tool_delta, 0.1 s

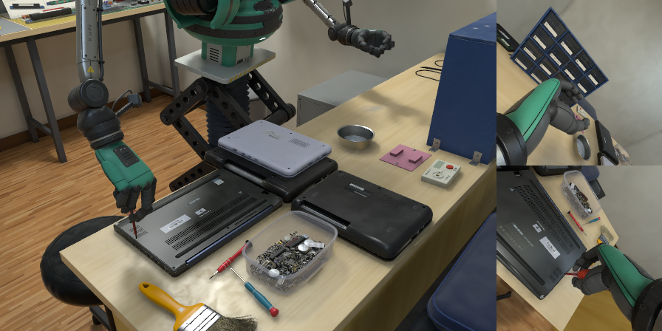R -228 495 674, -23 97 -1, 85 20 -48, 9, tips 14 33 124, 23 58 125, 6 56 125, -10 43 56, -22 42 51. L 365 377 1315, -19 2 -98, -98 3 20, 42, tips 15 -18 124, 23 -75 126, 6 -75 125, -10 -40 66, -21 -39 60. Base. Camera 584, -1 51 86, 100 2 0

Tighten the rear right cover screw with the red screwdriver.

R501501505502504514491t504521493i499490496m501494497r500500500l500500500 L500500501500500500501t500500500i500500500m500500500r500500500l500500500 B500500500
